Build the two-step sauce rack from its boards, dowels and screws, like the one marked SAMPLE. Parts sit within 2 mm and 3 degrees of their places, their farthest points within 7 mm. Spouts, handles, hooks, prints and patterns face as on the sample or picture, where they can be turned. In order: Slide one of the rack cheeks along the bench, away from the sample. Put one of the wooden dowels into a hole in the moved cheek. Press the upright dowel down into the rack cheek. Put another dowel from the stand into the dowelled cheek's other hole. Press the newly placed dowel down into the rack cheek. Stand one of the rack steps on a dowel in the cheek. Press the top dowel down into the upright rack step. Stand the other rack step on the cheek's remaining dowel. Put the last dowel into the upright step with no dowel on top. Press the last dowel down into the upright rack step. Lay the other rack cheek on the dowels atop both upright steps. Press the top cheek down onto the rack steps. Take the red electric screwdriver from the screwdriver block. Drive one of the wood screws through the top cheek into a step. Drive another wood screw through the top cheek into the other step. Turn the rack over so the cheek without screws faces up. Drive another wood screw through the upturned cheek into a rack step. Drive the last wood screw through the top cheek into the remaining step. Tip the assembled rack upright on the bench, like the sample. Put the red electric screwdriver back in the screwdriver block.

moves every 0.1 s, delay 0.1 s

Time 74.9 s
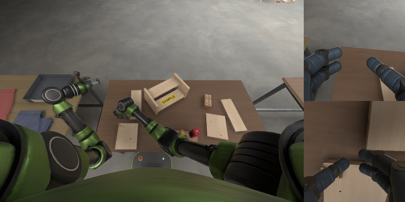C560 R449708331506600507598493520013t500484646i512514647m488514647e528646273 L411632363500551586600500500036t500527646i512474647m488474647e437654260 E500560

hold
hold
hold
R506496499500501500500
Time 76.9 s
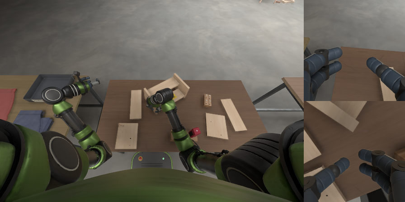C560 R514678336509600501593492463013t500484645i512514647m488514647e555655254 L411632363500551586600500500036t500527646i512474647m488474647e437654260 E500560

R572482510500518499500
R572484511499518499500
R573487512499518499500
R574489514500519499500
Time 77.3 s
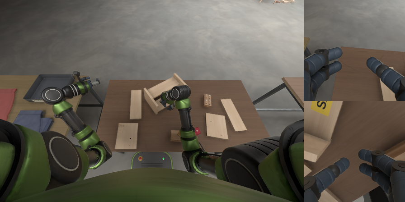C560 R536673339509600499584492446013t500484645i512514647m488514647e558655254 L411632363500551586600500500036t500527646i512474647m488474647e437654260 E500560

R574492515500519499500
R573495516500520499500
R573498517500520499500
R573503519500521499500
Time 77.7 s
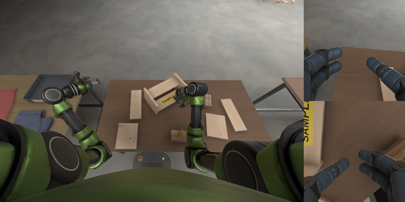C560 R559670344509600497571491430013t500484645i512514647m488514647e560654258 L411632363500551586600500500036t500527646i512474647m488474647e437654260 E500560

R572506521500521499500
R571510523501522500500
R569514525501522500500
R567519526501523500500
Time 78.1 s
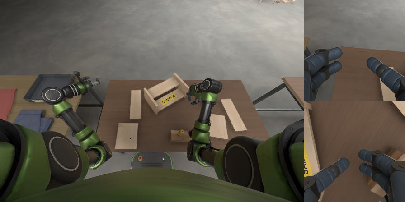C560 R581673350508600494553491416013t500484645i512514647m488514647e565653265 L411632363500551586600500500036t500527646i512474647m488474647e437654260 E500560

R564523528501523499500
R561528530501524499500
R558532532501524499500
R553537534501525500500
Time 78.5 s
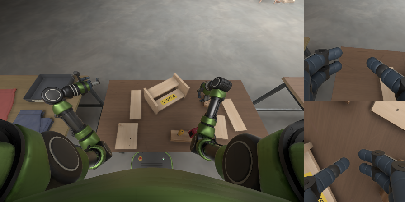C560 R600680359506600493530491405013t500484645i512514647m488514647e571650273 L411632363500551586600500500036t500527646i512474647m488474647e436654260 E500560

R550541536502525500500
R546544537502525500500
R541546538502525499500
R536545536502524499500
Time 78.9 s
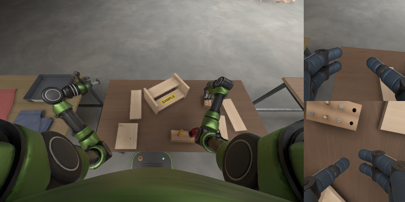C560 R618695372503600492500492400013t500484645i512514647m488514647e577646282 L411632363500551586600500500036t500527646i512474647m488474647e436654260 E500560

R530541533502521499500
R522532525502516499500
R514522518502511499500
R507513510
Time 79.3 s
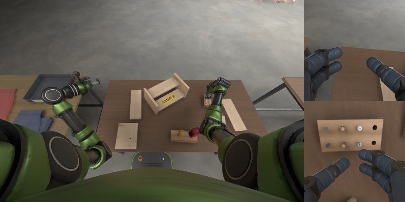C560 R626705380502600492481493402013t500484645i512514647m488514647e582640291 L411632363500551586600500500036t500527646i512474647m488474647e436654259 E500560

hold
hold
R499500500501501500500
hold
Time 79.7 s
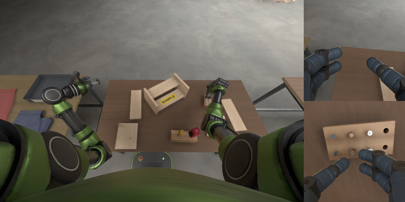C560 R627708382502600493478494403013t500484645i512514647m488514647e583639292 L411632363500551586600500500036t500527646i512474647m488474647e436654259 E500560

hold
R500499499
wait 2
R500501499
R500502499
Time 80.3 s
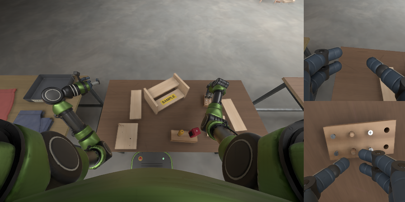C560 R627708382502600494477495403013t500484645i512514647m488514647e583639292 L411632363500551586600500500036t500527646i512474647m488474647e436654259 E500560

R500504499
R500506499
R500508499
R500510499
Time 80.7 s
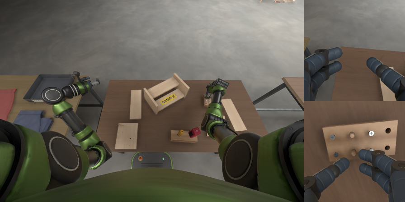C560 R627710382502600494477494403013t500484645i512514647m488514647e583638293 L411632363500551586600500500036t500527646i512474647m488474647e436654259 E500560

R500510499
R500509499
R500506499
hold
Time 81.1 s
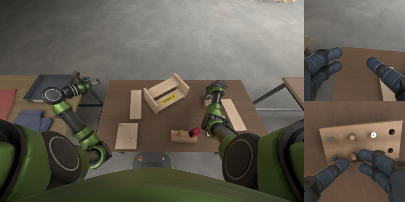C560 R627713382502600494477494403013t500484645i512514647m488514647e583638293 L411632363500551586600500500036t500527646i512474647m488474647e436654259 E500560

R500501499
hold
hold
Rt500504500i500495500m500496500
Rt500505500m500495500
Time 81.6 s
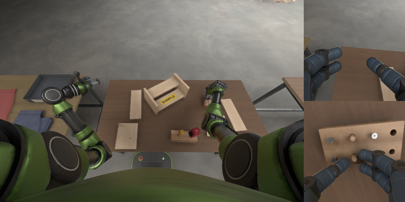C560 R627713382502600494477495403009t500486646i512512647m488512647e584638293 L411632363500551586600500500036t500527646i512474647m488474647e436654259 E500560

Rt500505500i500494500m500495500
Rt500505500i500494500m500494500
Rt500505500i500494500m500495500
Rt500502499i500498499m500499499
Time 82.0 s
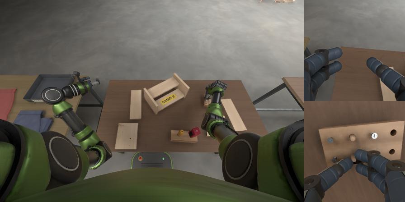C560 R627713383502600494477495403000t500490646i512509648m488506647e584638293 L411632363500551586600500500036t500527646i512474647m488474647e436654259 E500560

Rt500503498i500497498m500499499
R499498499t500502498
R500495499t500504499i500494498m500497500
R500491499
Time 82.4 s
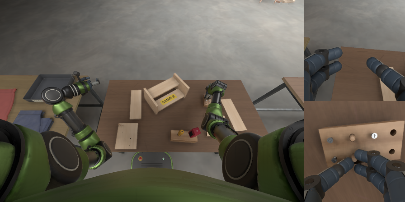C560 R627713382502600494477494403000t500491645i512509647m488506646e583638293 L411632363500551586600500500036t500527646i512474647m488474647e436654259 E500560

R500488499
R500484499
R499480499
R499480499
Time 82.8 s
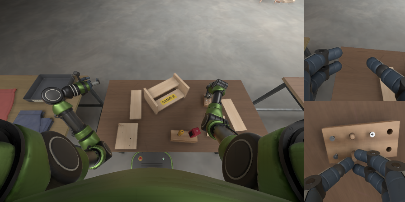C560 R627708383502600494477495403000t500491646i512509647m488504646e583639292 L411632363500551586600500500036t500527646i512474647m488474647e436654259 E500560

R499483499
R500488499
hold
hold
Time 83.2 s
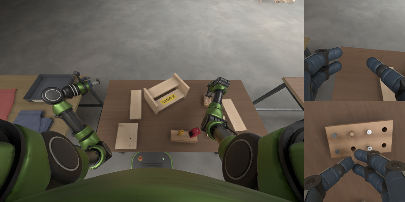C560 R627705383502600494477495403000t500491646i512509647m488504646e583639292 L411632363500551586600500500036t500527646i512474647m488474647e436654259 E500560

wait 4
R499499499
hold
R499499498
R499499498
hold
hold
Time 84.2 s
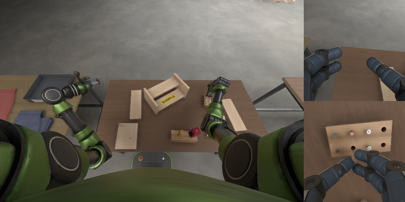C560 R627704382502600494477495403000t500491646i512509647m488504646e583639292 L411632363500551586600500500036t500527646i512474647m488474647e436654259 E500560

R496497497500498500500
R492495495499495500500
R484490490498490499500
R476486485497486499500
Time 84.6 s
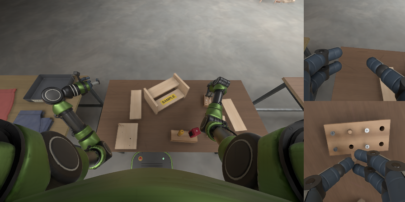C560 R625703381502600493481494402000t500491646i512509647m488504646e582640290 L411632363500551586600500500036t500527646i512474647m488474647e436654259 E500560

R468482479496481499500
R462479476495477500500
R459477474494475500500
R457477474494474500500
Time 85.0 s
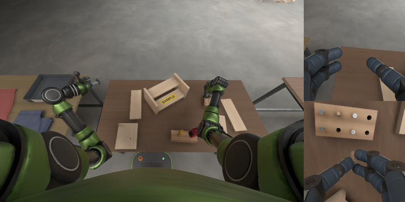C560 R614697375505599490503489401000t500491646i512509647m488504646e576645284 L411632363500551586600500500036t500527646i512474647m488474647e436654259 E500560

R457478474495473499500
R457479474495473499500
R457481474496473499500
R457482474496474500500
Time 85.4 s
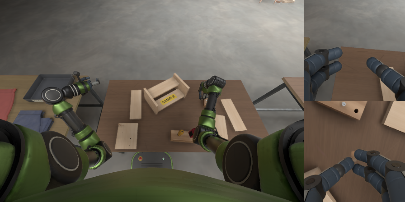C560 R600690366511598487535484408000t500491646i512509647m488504646e571648278 L411632363500551586600500500036t500527646i512474647m488474647e437654259 E500560

R457483475496474500500
R457485476496473500500
R457487476496473500500
R456488476497473500500
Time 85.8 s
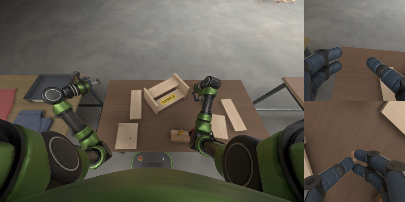C560 R588686360515598487557480420000t500491646i512509647m488504646e567651273 L411632363500551586600500500036t500527646i512474647m488474647e437654260 E500560

R456490476497474500500
R456491476498474500500
R456493477498473500500
R456494477498473500500
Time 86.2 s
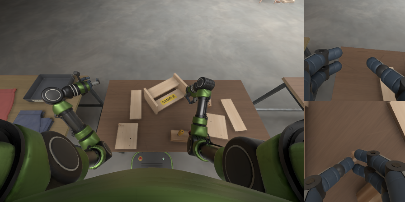C560 R574683352519598489577478440000t500491646i512509647m488504646e563653267 L411632363500551586600500500036t500527646i512474647m488474647e437654260 E500560

R455496477498473500500
R455498477498473500500
R454501477498473501500
R453502477499473501500
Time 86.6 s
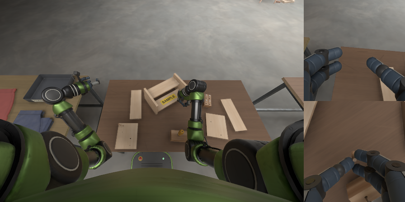C560 R558683345522597494592477469000t500491646i512508647m488504646e560654262 L411632363500551586600500500036t500527646i512474647m488474647e437654260 E500560

R453503476499474501500
R453504476499474501500
R453506475499474501500
R452508475499473501500
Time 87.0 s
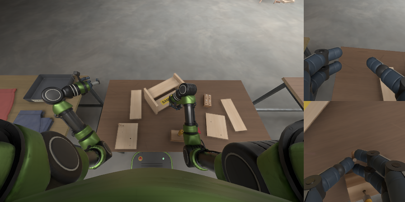C560 R543684338523597500597477496000t500491646i512508647m488504646e558655257 L411632363500551586600500500036t500527646i512474647m488474647e437654260 E500560

R452510474499473502500
R451511474499473502500
R451512474499473502500
R450513473499473502500
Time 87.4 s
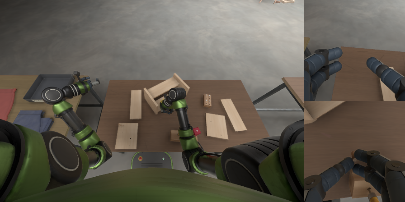C560 R528688330521598506594478525000t500491646i512508647m488504646e557655253 L411632363500551586600500500036t500527646i512474647m488474647e437654260 E500560

R450514472499474503500
R450515471498474503500
R449516470498474503500
R449516470498473503500
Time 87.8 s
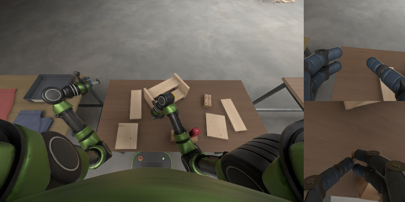C560 R512693322517598509584481551000t500491646i512508647m488504646e556655251 L411632363500551586600500500036t500527646i512474647m488474647e437654260 E500560

R449517469498473503500
R449518469498473504500
R448519468498474504500
R448520467498474504500
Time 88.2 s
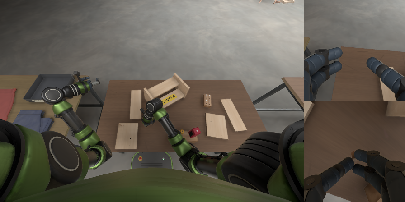C560 R497698314511599511568484571000t500491646i512508647m488504646e554655252 L411632363500551586600500500036t500527646i512474647m488474647e437654260 E500560

R448520467498474504500
R448521466497473504500
R448521466497473504500
R448520466497474504500
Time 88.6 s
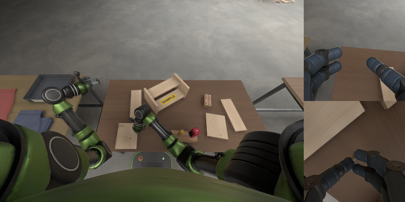C560 R480704304505599511546488588000t500491646i512508647m488504646e549654254 L411632363500551586600500500036t500527646i512474647m488474647e437654260 E500560

R452519468497476504500
R457517471497478504500
R467513477497483504500
R477509483498488503500
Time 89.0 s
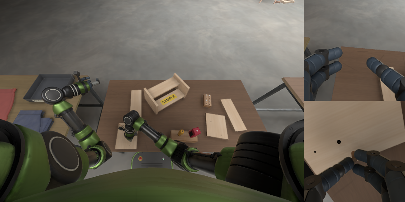C560 R465710294498600508522492597000t500491646i512508647m488504646e542653257 L411632363500551586600500500036t500527646i512474647m488474647e437654260 E500560

R488505490
hold
hold
hold
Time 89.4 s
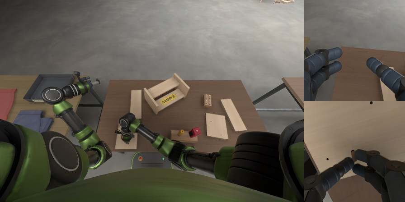C560 R463711292497600507518493598000t500491646i512508647m488504646e540653258 L411632363500551586600500500036t500527646i512474647m488474647e437654260 E500560

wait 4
R502500500
hold
hold
hold
R501499499
hold
hold
hold
R501500499
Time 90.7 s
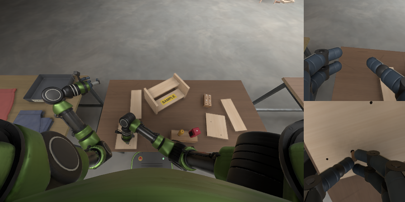C560 R463712292497600507518493598000t500491646i512508647m488504646e540653258 L411632363500551586600500500036t500527646i512474647m488474647e437654260 E500560

hold
R501501499
R501502498
R501502498
R501502498
R501502499
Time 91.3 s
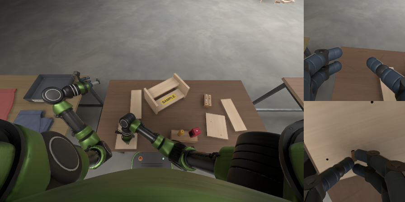C560 R463712292497600507518493598000t500491646i512508647m488504646e540653258 L411632363500551586600500500036t500527646i512474647m488474647e437654260 E500560

R502503499
R502503499
R502504499
R502504499
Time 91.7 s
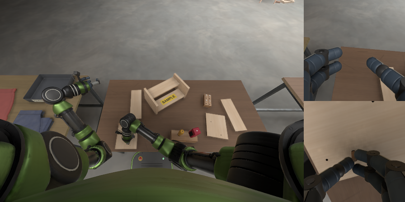C560 R463713292497600507518493598000t500491646i512508647m488504646e540653257 L411632363500551586600500500036t500527646i512474647m488474647e437654260 E500560

R502504499
R501504499
hold
Rt500502499i500495498
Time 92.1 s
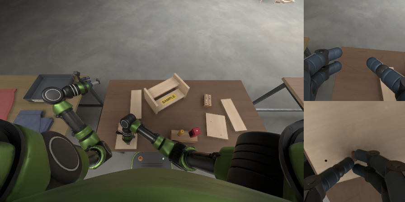C560 R463715292497600507518493598000t500491646i512508647m488504646e540653257 L411632363500551586600500500036t500527646i512474647m488474647e437654260 E500560

R501501499t500501500i500498500
Rt500499500i500501500m500501500
Rt500498500i500502500m500503500
Rt500496500i500503500m500504500
Rt500495500i500504500m500505500
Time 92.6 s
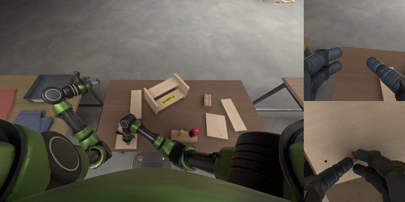C560 R463715292497600507518493598003t500488646i512511648m488506646e540653257 L411632363500551586600500500036t500527646i512474647m488474647e437654260 E500560

Rt500495500i500505499m500508500
Ri500503499
Rt500499500m500505501
hold
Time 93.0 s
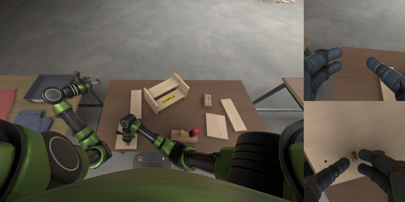C560 R463715292497600507518493598012t500484646i512515647m488514647e540653257 L411632363500551586600500500036t500527646i512474647m488474647e437654260 E500560

hold
R501494499m500501500
R501489499
R501484499
R501483499
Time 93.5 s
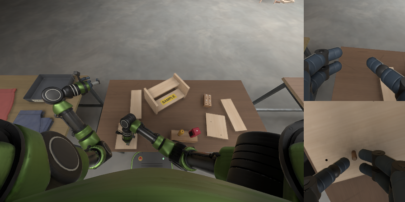C560 R463712292497600507518493598013t500485646i512515647m488514647e541653257 L411632363500551586600500500036t500527646i512474647m488474647e437654260 E500560

R501487499
hold
hold
hold
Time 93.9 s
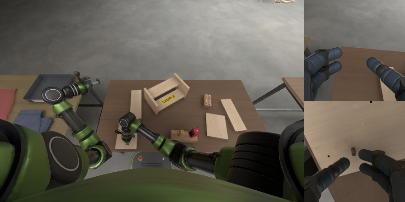C560 R464710292497600507518493598013t500485646i512515647m488514647e541653257 L411632363500551586600500500036t500527646i512474647m488474647e437654260 E500560

hold
R500499501
R500499502
R500500505
R500500507
R500501508
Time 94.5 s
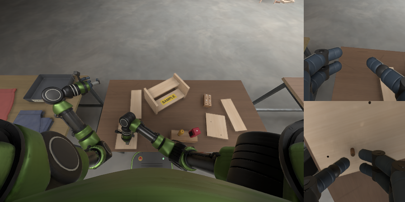C560 R463710293497600507518493598013t500485646i512515647m488514647e540653258 L411632363500551586600500500036t500527646i512474647m488474647e437654260 E500560

R499501508
R500504506
R500505504
R501508501
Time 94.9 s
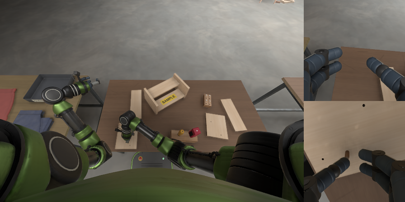C560 R463710296497600507518493598013t500485646i512515647m488514647e539652259 L411632363500551586600500500036t500527646i512474647m488474647e437654260 E500560

R501510500
R501512499
R501514500
R501516500
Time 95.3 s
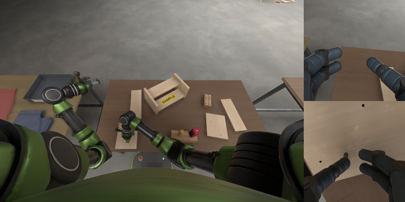C560 R463713296497600507518494598012t500486645i512515647m488514647e538652260 L411632363500551586600500500036t500527646i512474647m488474647e437654260 E500560

R501516501t500498501
R501516501
Rt500496502
R502514502
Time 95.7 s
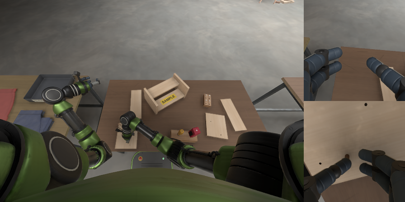C560 R462714296496600506518495598010t500487643i512515647m488514647e537652261 L411632364500551586600500500036t500527646i512474647m488474647e436654261 E500560

Rt500494504
hold
Rt500493505
hold
Rt500492506
Rt500491506
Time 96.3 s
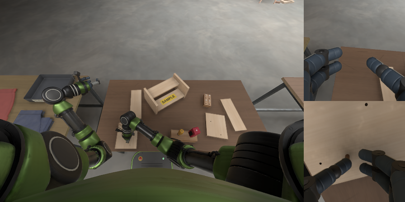C560 R462714296496600506517495598010t500487644i512515647m488514647e537652261 L411632364500551586600500500036t500527646i512474647m488474647e436654261 E500560

hold
R502514502t500490505
R501510502
R502504501t500489505
R501495501
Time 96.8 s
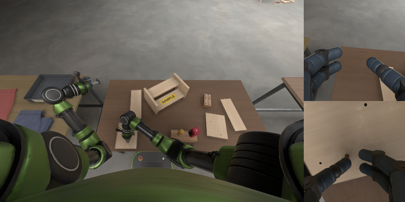C560 R462714297496600506518495598012t500486646i512515647m488514647e537652261 L411632364500551586600500500036t500527646i512474647m488474647e436654261 E500560

R501487500t500490504
R501483499t500491503
R501481498t500501499
Rt500507497
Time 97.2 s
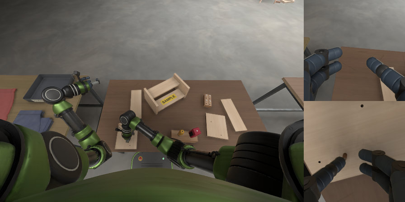C560 R463710296497600507518494598021t500477649i512515647m488514647e539652259 L411632363500552586600500500036t500527646i512474647m488474647e437653260 E500560

R502493498t500507497
Rt500505498
hold
Rt500501499
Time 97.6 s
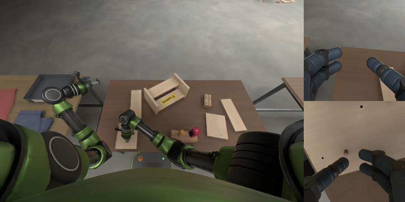C560 R463708296497600507518493598013t500484646i512515647m488514647e539652259 L411632363500551586600500500036t500527646i512474647m488474647e437654260 E500560

hold
B500500501
B500500511
B500500528
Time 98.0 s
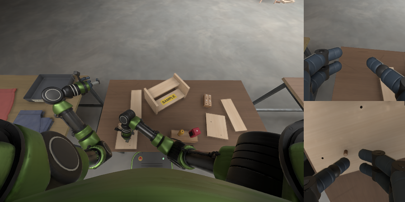C560 R463708296497600507518493598013t500485645i512515647m488514647e538652259 L411632363500551586600500500036t500527646i512474647m488474647e437654260 E500560

B500500545
B500501556
B499501560
B499501556
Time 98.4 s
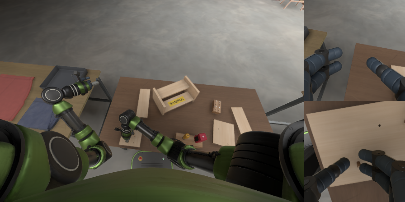C560 R463708296497600507518493598013t500485645i512515647m488514647e540652258 L411632363500551586600500500036t500527646i512474647m488474647e438654261 E500560

B500500543
B500500524
hold
hold
